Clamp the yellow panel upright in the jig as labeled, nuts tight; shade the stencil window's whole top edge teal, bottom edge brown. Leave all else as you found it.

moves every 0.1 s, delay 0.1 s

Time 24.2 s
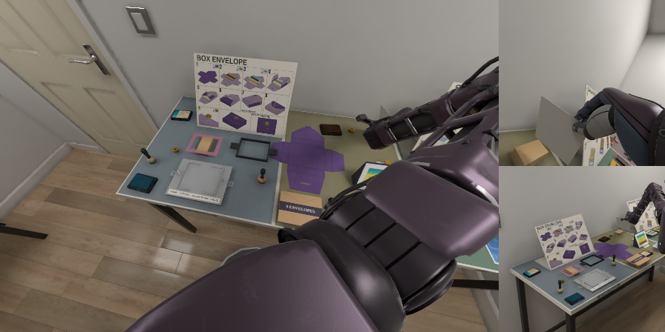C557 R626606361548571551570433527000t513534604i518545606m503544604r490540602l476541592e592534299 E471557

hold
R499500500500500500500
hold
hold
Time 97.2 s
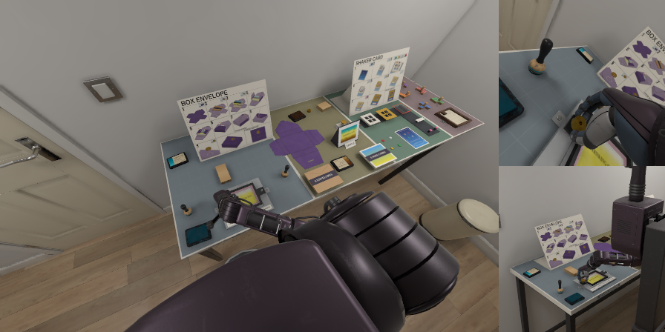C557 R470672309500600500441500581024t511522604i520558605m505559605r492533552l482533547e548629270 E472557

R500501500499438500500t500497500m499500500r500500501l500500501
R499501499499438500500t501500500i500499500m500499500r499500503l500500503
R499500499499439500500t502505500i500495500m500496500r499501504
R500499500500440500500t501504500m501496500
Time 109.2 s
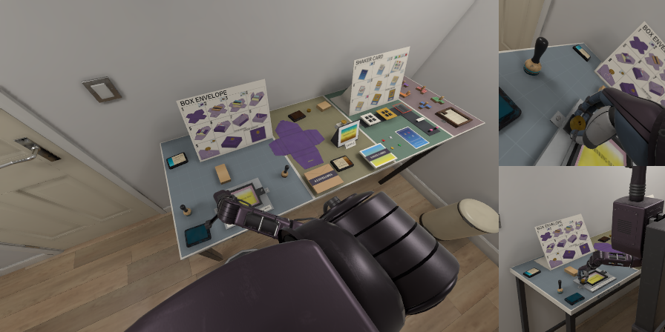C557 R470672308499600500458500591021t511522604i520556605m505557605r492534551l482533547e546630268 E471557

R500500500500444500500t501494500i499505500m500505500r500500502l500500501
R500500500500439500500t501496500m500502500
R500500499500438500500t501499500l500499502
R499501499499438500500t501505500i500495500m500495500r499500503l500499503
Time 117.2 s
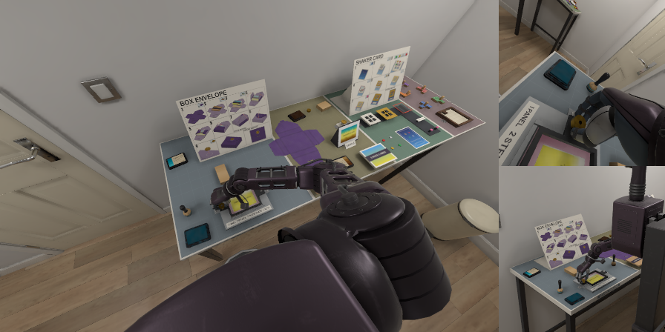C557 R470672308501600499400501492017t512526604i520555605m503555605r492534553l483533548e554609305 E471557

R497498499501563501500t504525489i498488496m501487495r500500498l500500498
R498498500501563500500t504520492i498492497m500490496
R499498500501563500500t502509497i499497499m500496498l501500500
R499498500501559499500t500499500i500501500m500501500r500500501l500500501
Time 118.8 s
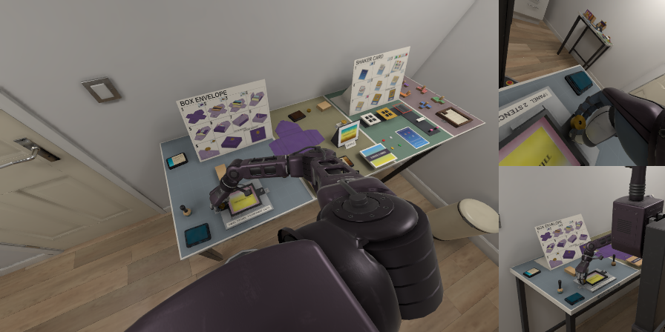C557 R470672308500600500425501434020t513524604i520556606m505557605r492534555l482533550e547604313 E471557

Rt503531486l501500498
Rt502530487i497484495r500500497l501501498
Rt502527489i497486495m500488495
R499498498500507500500t501523491i498488496m501490496r500500498l500500498
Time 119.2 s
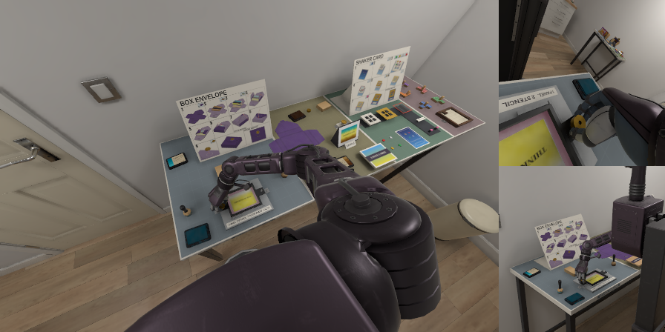C557 R470672308500600500433500426017t513525604i520555605m504555605r492534552l483534547e543603314 E471557

R499499498501528500500t501520493i499490497m501492497r500500498l500500498
R499499498501548500500t501516495i499492498m501494498r500500498e534508484
R499498498500558501500t501513496i498494498m500495498r500500498l500500498e536520469
R499499498500560501500t501510497i498495498m500496498r500501498
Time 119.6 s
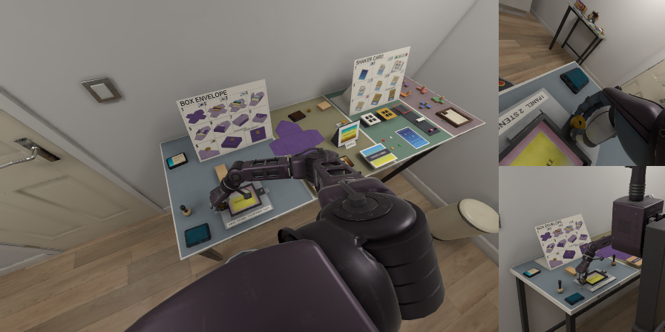C557 R470672308501600500408501460018t512524604i521554605m505556605r492533550l482534545e549604312 E471557

R498499498500560500500t502509498i499496499m500496499l500500498
R498498499501561500500l500501499e506541436
R498498500501562501500t503515495i499493498m500493497r499501499
R499499500501563500500t503513497i499495499m500494498
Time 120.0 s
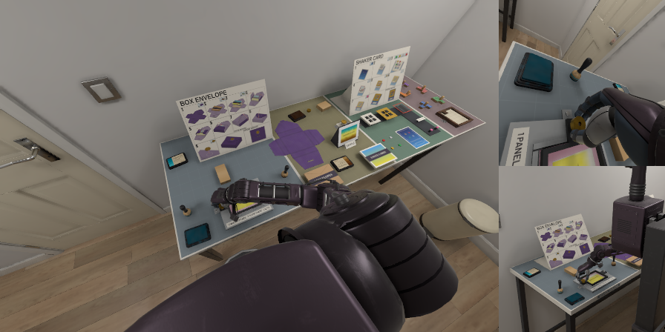C557 R470672308500600499408501538019t511523605i520554605m505556606r492534548l482534544e557617293 E471557

R500499500501563500500t501504499i500499499m500499499r500500501
R500499500501552499500t500498500i500502500m500502500r501499501l500499500
R500499500501512499500t500496500i500504500m500504500e491504488
R500500500500469499500t500494500i500505500m500506500
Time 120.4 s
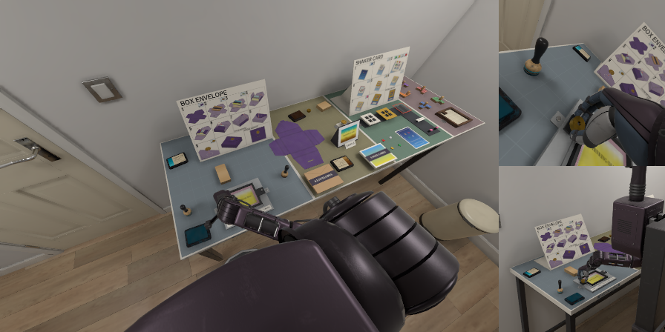C557 R470672308499600500458500591022t511522605i520556605m505557605r492534549l482534544e546630267 E471557

R501501501500444499500t501495500i500505500m500505500r500500502l500500502
R501502500500438500500t501497500i500503500m500502500r499501504l500499503
R500501499500437500500t501499500r499500504
R499501498499437499500t501507500i500495500m500495500r499500505l501499505
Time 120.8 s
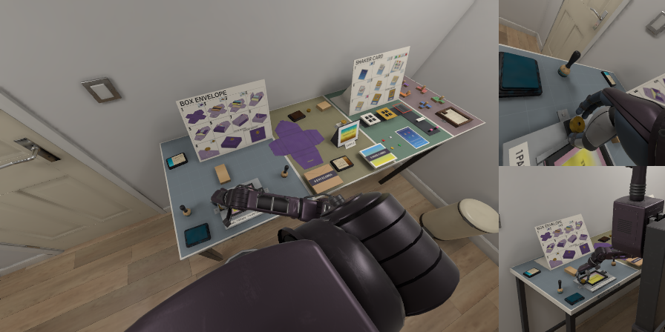C557 R469672308500600501409499541032t512517605i520561605m505562605r492534551l482533546e555623283 E471557

R500500500499440499500t501506500m500495500
R501500502499441500500i500495500m500495500
R501499502499440500500t500501500
R499499501499446500500t500510497i499496499m500496498l500501500
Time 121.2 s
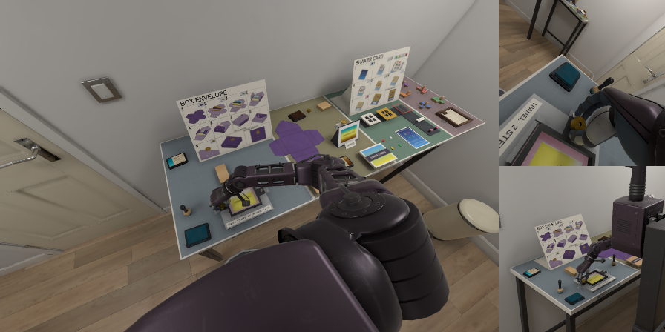C557 R470672308500600501407501463022t513522605i520556605m505557605r491534555l482532550e553607308 E471557

R499499499499483500500t502524491i498489496m500489495r500500497l500500498
R499500498500527500500t504535483i497483493m499484492
R500499497500553501500t503533484l501500498e534517473
R499498497500559501500t503530486i498484494m500486494r500500498l501500498
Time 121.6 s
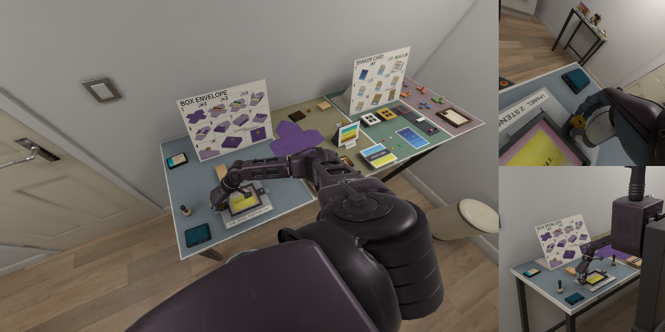C557 R470672308501600501410501457017t513525604i520555605m504555604r491534553l482532548e549604312 E472557

R498498498500560501500t503526489i498486496m501488496r500500498e521538446
R497498499500561500500t504527488i498485495m501487495r500500498l500500498
R498498499500562500500i498487496r500500498l500500498
R498499500501563500500t505523491i498489497m500490496r500500498
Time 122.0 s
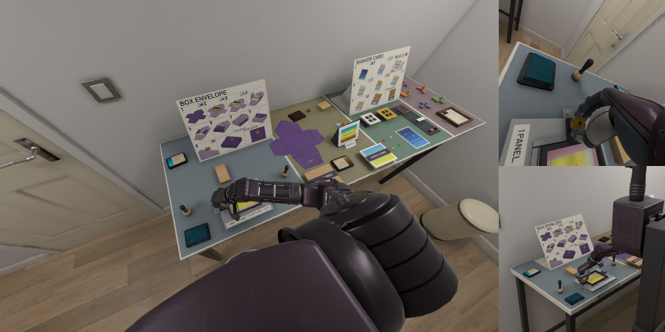C557 R470672308500600499406501534017t511525604i520554605m505555605r492534551l483533546e557616294 E471557

R499499500501563500500t504519493i498491497m500492497r500500498l500501498
R499498500501560500500t503514496i499494498m500494498l500500499
R500499500501541499500t501506499i500497499m500497499r500501500
R500499500501519499500t499500500i501500500m500501500r500500501l500500501
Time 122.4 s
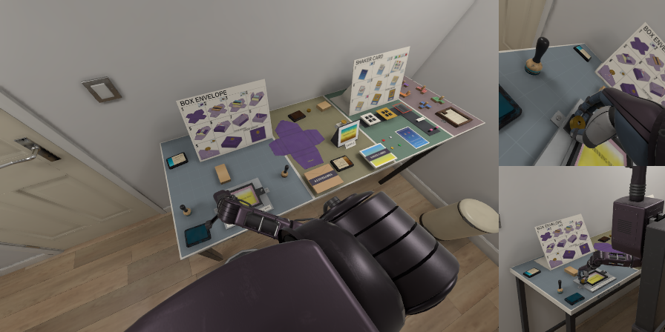C557 R470672308499600500460500592019t512524604i520555605m505556605r492534549l482533544e546630267 E471557

R500499500t499498500i500503500m500503500l500500501
Rt500496500i500505500m500505500
Rt501494500i499507500m500506500r500500502l500500501
Ri499505500m500503500l500500503
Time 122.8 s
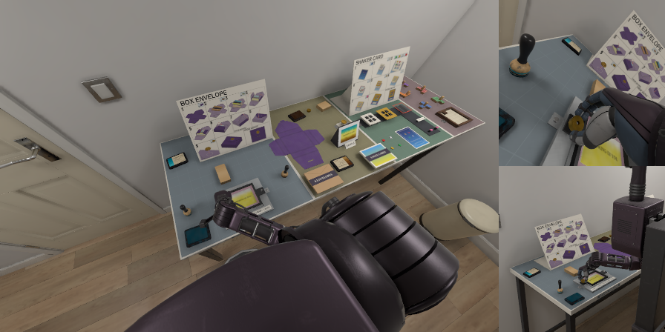C557 R470672308500600500468499595026t511521604i521559605m506560605r492534550l482533545e542631262 E471557

Rt501497500i499502500
Rr500500502l500500503
Ri500499500
Rr500500502
Rr500500502l501500501
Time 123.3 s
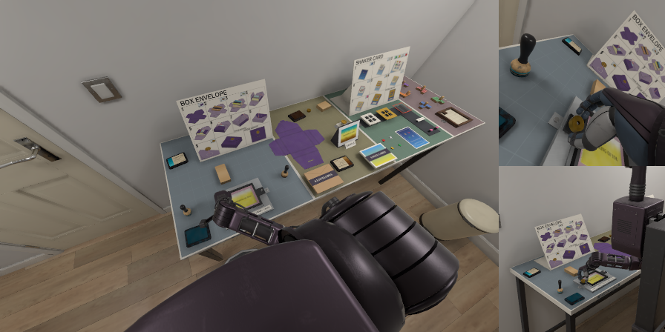C557 R470672308500600500468500595032t512517604i520561605m506562605r492534554l482533549e542631262 E471557

hold
Rr500500502
Rr500500501
hold
R499501501
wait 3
